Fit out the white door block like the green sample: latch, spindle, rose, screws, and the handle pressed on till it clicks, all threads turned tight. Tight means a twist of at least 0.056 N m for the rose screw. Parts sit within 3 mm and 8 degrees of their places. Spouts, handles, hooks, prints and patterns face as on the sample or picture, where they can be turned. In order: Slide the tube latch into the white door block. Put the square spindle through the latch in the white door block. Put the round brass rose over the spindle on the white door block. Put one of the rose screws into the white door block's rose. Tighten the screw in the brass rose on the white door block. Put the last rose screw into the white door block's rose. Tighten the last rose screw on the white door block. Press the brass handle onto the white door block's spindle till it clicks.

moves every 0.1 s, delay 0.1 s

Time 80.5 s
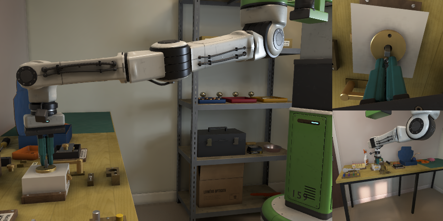C508 R420566446501600500412500452015e502498443

R503480501500494500500
R507481502500488500500
R512486503500484500500
R517491504500481500500
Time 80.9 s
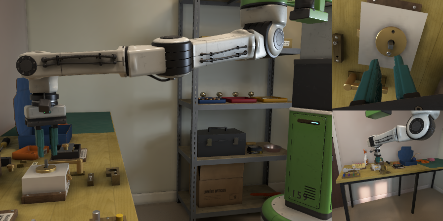C508 R423559447500600500420500440022e505495438

R520495506501480500500
R523497507501480500500e519502480
R524499507500480500500
R525500507500480500500
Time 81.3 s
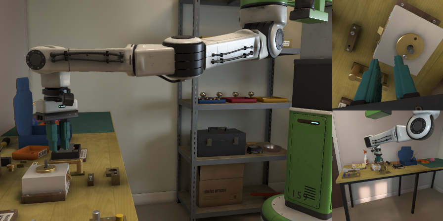C508 R430557449500600500437500422022e512497430

R523502506500480499500
R521504505501480499500
R518507505501480500500
R515510505500480500500
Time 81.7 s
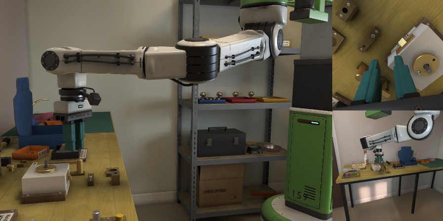C508 R440559451500600500462500408022e519500425

R512513504500480499500
R509516503500480499500e507509498
R506520501500480500500
R503521501500481500500
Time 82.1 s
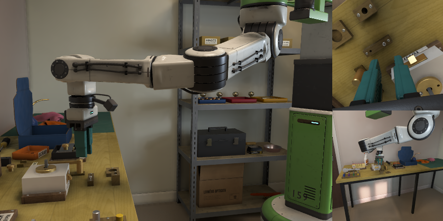C508 R444566452500600500494500400022e522505424

R502520501500483500500
R501516501500487500500
R500509500500492500500
hold
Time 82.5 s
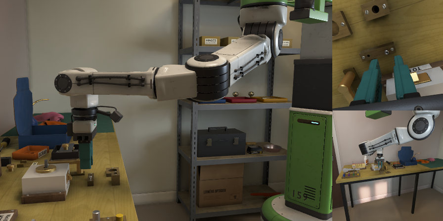C508 R445572453500600500512500401022e523509425

R500500500
hold
hold
R500503500500500500493
R500507500
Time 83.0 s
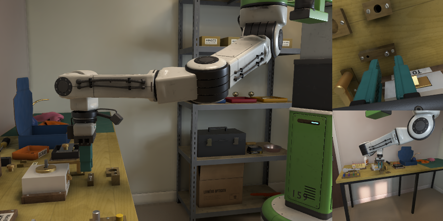C508 R445573453500600500513500401022e523510426

R500510500
R500510500
R500510500
R500508500
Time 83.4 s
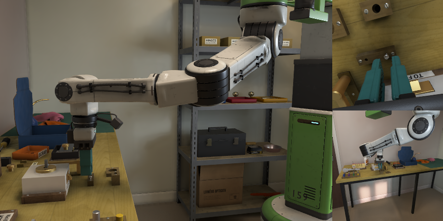C508 R445577453500600500513500401015e523512426

R500504500
hold
hold
R501499500500500500485
hold
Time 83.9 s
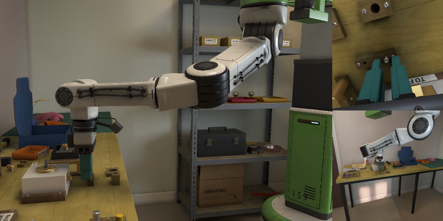C508 R445578453500600500513500401015e523513427

R500500500
hold
hold
hold
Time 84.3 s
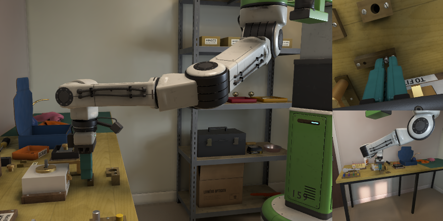C508 R445579453500600500513500401007e523513427

hold
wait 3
R500493500
R500486500e500490496
R500479500500494500500
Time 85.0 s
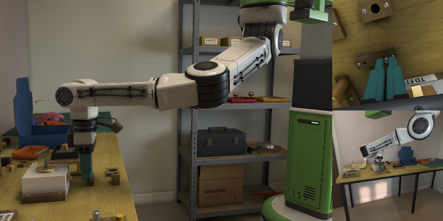C508 R445576453500600500513500401006e523511426

R500477500500488500500
R499477500500484500500
R499479498500482500500
R497481497500481500500
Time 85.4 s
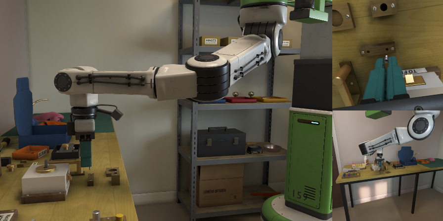C508 R444567452500600500534500406006e523507425

R496483496500481500500
R493486495500481500500
R492488492500481500500e493492502
R490491490500481500500e493491502
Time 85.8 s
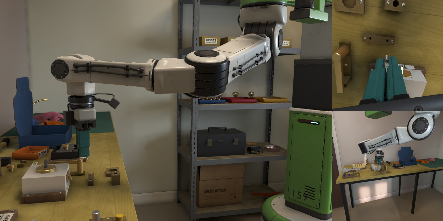C508 R442561450500600500555500417006e521505425

R488493490500481500500
R486496489500481500500
R485497486499482500500
R484499485499481500500
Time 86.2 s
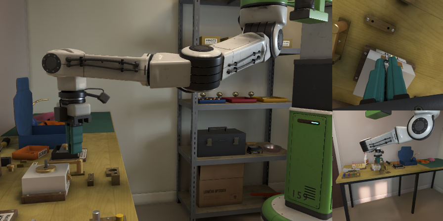C508 R437559446500600501576500435006e517503428

R484501485500481501500
R483502484500481501500
R483501484500481500500
R483501485499482500500
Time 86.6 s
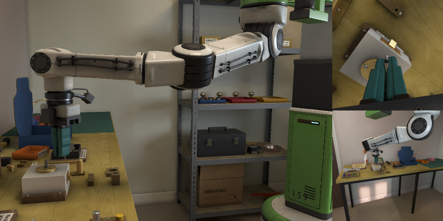C508 R430559439500600500591500458006e512501432

R483501485499482500500
R485501486499484501500
R489500489500487501500
R494499494500493500500
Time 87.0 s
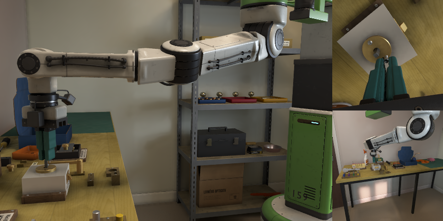C508 R423560433500600500599500483006e506499438

hold
hold
hold
R500504500
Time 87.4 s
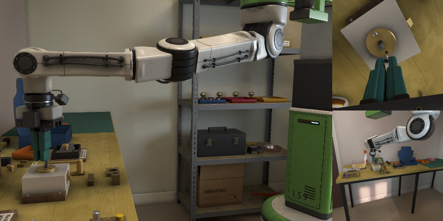C508 R423560433500600500599500485006e505498439

R500508500
R500509500
R500507500
R500505500
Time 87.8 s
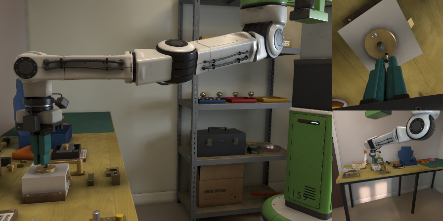C508 R422563433500600500599500485006e505499439

R500504500
R500505500
R500506501
R500505501
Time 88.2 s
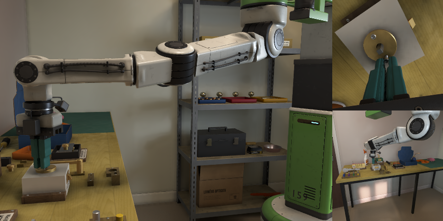C508 R422565433500600500599500485006e505501440

R500503500
R500502500
hold
hold
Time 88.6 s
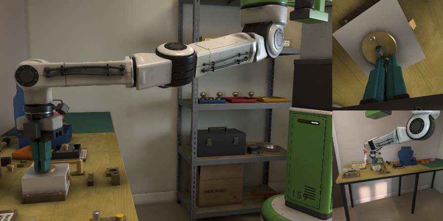C508 R423566433500600500599500485006e505501440

R500501500500499501510
hold
hold
hold
hold
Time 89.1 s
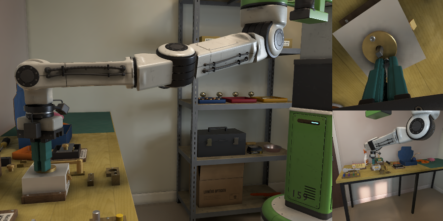C508 R422567433500600500599500485016e505501440

hold
R500499496
R499498491
R505498489
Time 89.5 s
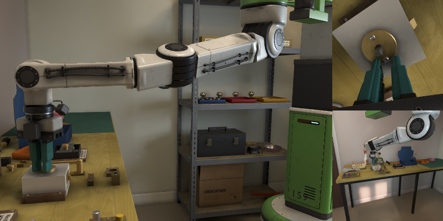C508 R422566430499600500599501486016e505501440

R518498492e517503479
R523500505
R516500524
R505501530
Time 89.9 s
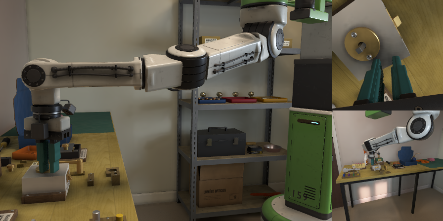C508 R429566435499600500599501485016e512504432

R496500517
R493500498500500499500
R492499482
R495500478
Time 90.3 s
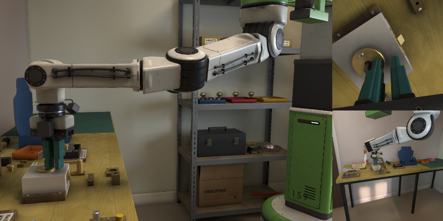C508 R428566435501600500599499485015e510503435

R500500485
R504499502
R505499517
R502500520
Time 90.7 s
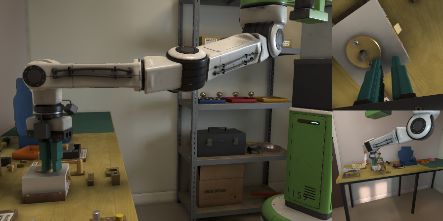C508 R429566434500600500599500485016e512504433

R496500512
R492500497
R492499482
R495500478
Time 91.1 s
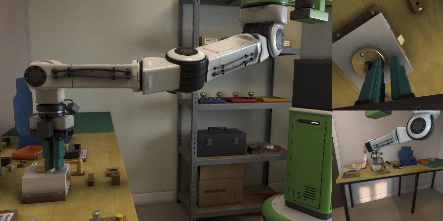C508 R428566435502600500599498485015e510504435

R500500486
R504499502e508500492
R505499517
R502499520
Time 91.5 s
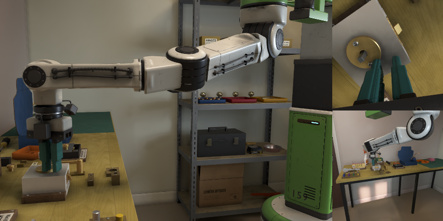C508 R429566434500600500599500485016e512504433

R496500512
R493500496
R492500482
R495500477
